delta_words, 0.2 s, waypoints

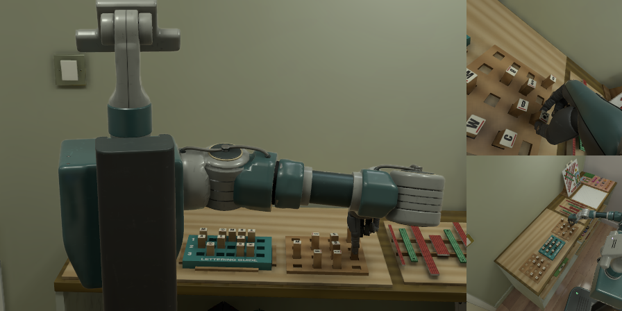R 294 780 1704, 0 100 1, 14 -1 99, 5, tips 15 32 124, 16 60 125, 6 43 72, -10 40 64, -21 39 58. Base. Camera 830, 0 31 95, 100 0 0

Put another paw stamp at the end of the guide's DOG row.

R left 3 up 36 cw 1 close 5t502513496i501487496m500500496r500500496l500500496 B500500500
